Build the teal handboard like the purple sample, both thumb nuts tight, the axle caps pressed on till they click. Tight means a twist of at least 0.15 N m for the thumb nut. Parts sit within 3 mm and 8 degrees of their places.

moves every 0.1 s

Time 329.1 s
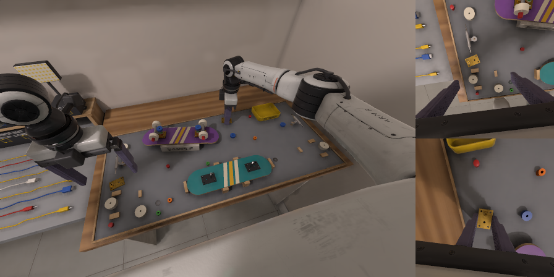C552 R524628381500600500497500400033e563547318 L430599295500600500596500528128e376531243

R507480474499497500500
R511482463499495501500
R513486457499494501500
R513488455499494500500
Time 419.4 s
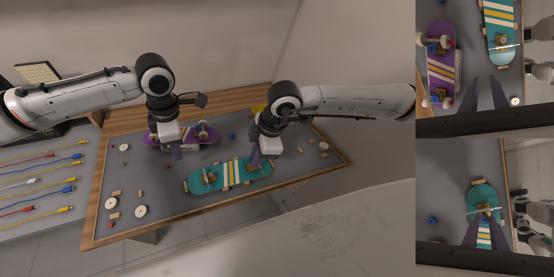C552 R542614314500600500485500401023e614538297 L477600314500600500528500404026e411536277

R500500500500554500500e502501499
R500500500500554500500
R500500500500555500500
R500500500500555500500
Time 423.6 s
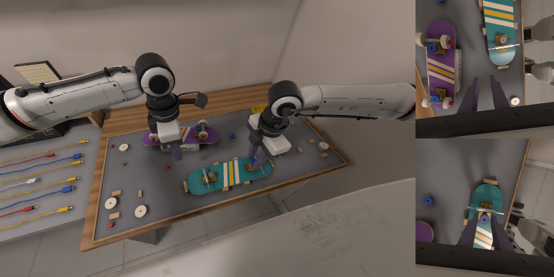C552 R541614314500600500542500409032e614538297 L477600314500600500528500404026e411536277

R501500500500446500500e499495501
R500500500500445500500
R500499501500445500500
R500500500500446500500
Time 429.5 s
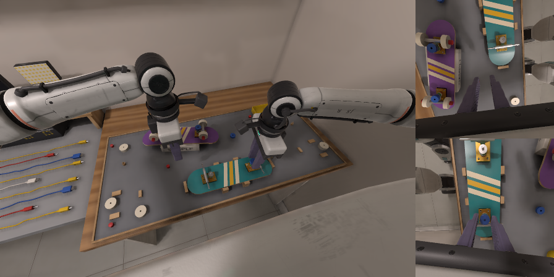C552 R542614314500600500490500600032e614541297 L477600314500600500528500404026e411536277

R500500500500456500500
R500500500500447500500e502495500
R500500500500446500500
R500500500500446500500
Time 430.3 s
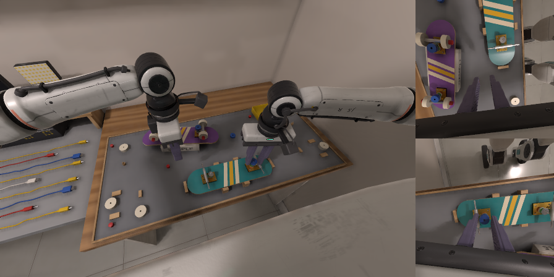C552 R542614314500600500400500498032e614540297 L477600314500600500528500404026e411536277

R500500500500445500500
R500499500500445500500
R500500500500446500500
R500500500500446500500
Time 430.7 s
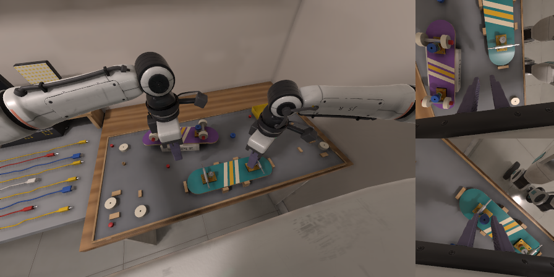C552 R542613314500600500442500418032e614539297 L477600314500600500528500404026e411536277

R500500500500445500500e501496500
R500500500500445500500
R500500500500446500500
R500500500500446500500
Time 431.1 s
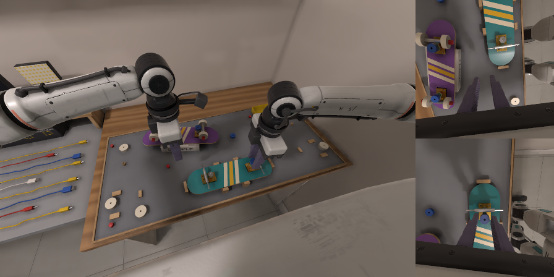C552 R542614314500600500522500402032e614538297 L477600314500600500528500404026e411536277

R500500500500445500500
R500500500500445500500e499496501
R500500500500446500500
R500499500500446500500
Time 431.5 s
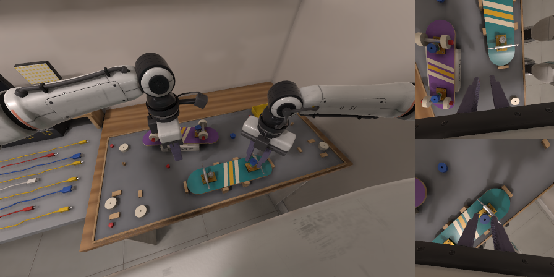C552 R542614314500600500582500442032e614537298 L477600314500600500528500404026e411536277

R500500500500445500500
R500500500500445500500
R500500500500446500500e499497501
R500500500500446500500
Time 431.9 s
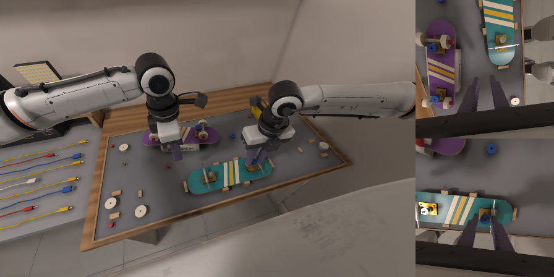C552 R542614314500600500595500532032e614536298 L477600314500600500528500404026e411536277

R500500500500449500500
R501500500500468500500
hold
R500500500
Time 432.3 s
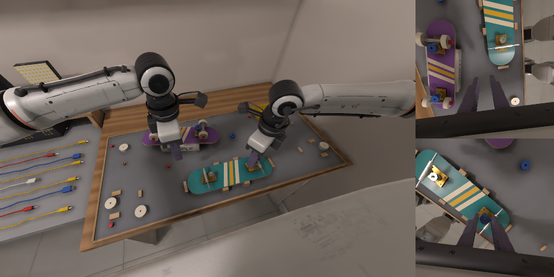C552 R542613314500600500568501573032e614536297 L477600314500600500528500404026e411536277

hold
R500500500501500499482
hold
R500500500500500500500
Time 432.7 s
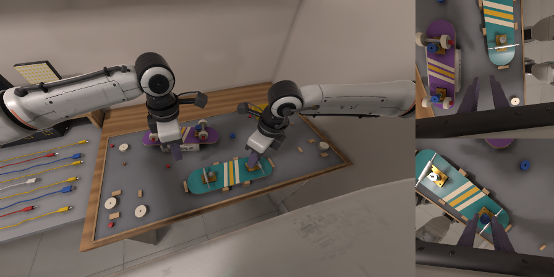C552 R542613314500600500568499573031e614536298 L477600314500600500528500404026e411536277

hold
hold
hold
R499500500500504500500
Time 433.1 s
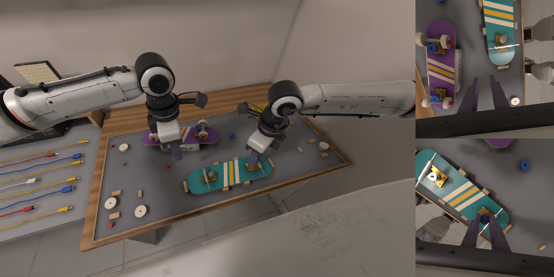C552 R542613314500600500569500572023e614536298 L477600314500600500528500404026e411536277

R499500500500523500500e500497501
R499500500500544501500
R500500500500553500500
R500500499499554500500
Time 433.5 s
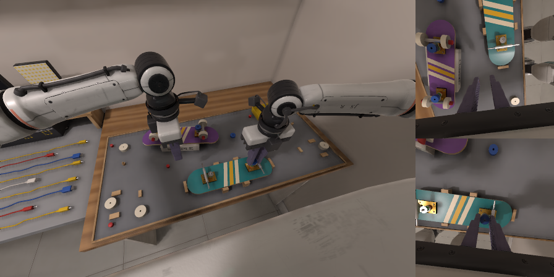C552 R542613314500600500597500526023e614536298 L477600313500600500528500404026e411536277

R500500499500555501500
R500500499500555500500
R499500500500554500500e500498501
R499500500499554501500
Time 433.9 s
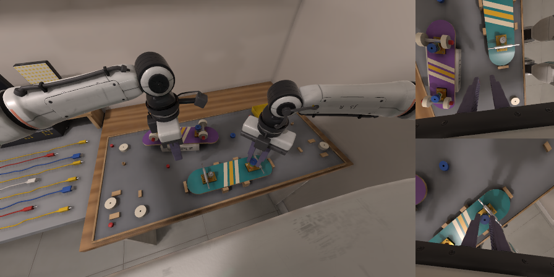C552 R542613314501600500584500446023e614536298 L477600314500600500528500404026e411536277

R499500499500555501500
R500500500500555500500
R500500500500554500500
R500500500500554500500
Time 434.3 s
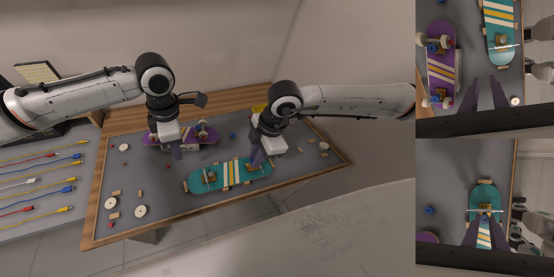C552 R542614314500600500506500400023e614538298 L477600314500600500528500404026e411536277

R500500500500555500500
R500500500500555500500e502500499
R500500500500555500500
R500500500500555500500
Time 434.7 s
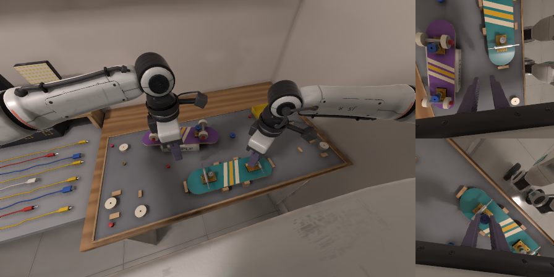C552 R542614314500600500437500422023e614539297 L477600314500600500528500404026e411536277

R500500500500554500500
R500500500500554500500e500500500
R500500500500555500500
R500500500500555500500
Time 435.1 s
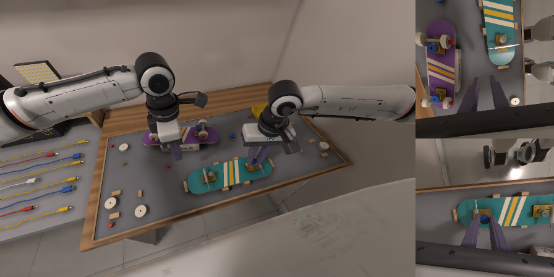C552 R542613314500600500400500505023e614539297 L477600314500600500528500404026e411536277

R500500500500555500500
R500500500500554500500
R500500500500554500500e500500500
R500500500500555500500
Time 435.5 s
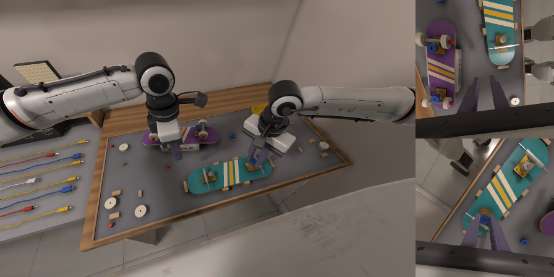C552 R542613314500600500437500577023e614540297 L477600314500600500528500404026e411536277

R500500500500555500500
R500500500500551500500
R500500500500531500500
R500500500500510500500
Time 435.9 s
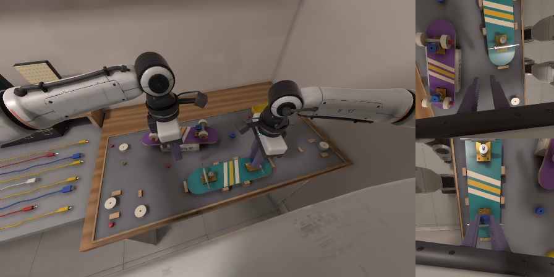C552 R542613314500600500491500600023e614541297 L477600314500600500528500404026e411536277

R500500500500502500500
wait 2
R500500500500500500514
R500500500500500500509
hold
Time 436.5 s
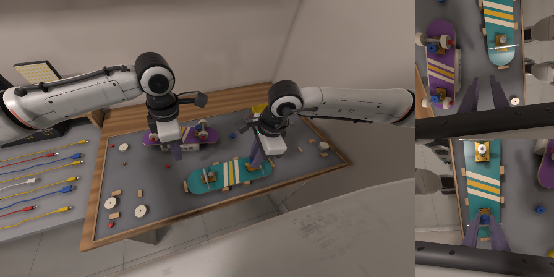C552 R542613314500600500491500600023e614541297 L477600314500600500528500404026e411536277

hold
hold
hold
R500500500500496500500
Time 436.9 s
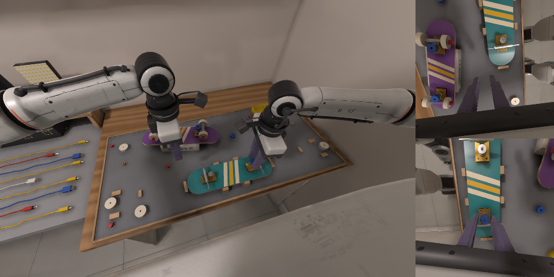C552 R542614314500600500491500600032e614541297 L477600314500600500528500404026e411536277

R500500500500476500500
R500500500500456500500e500495501
R500500500500447500500
R500500500500446500500
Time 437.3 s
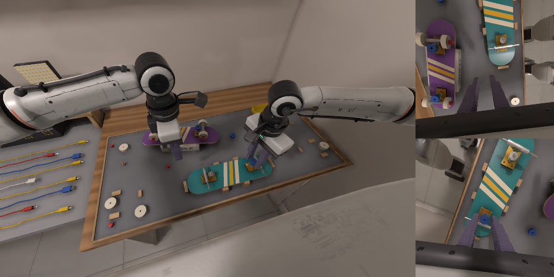C552 R542613314500600500440500580032e614540297 L477600314500600500528500404026e411536277

R500500499500446500500
R500500500500445500500
R500500500500445500500e500494501
R500500500500446500500
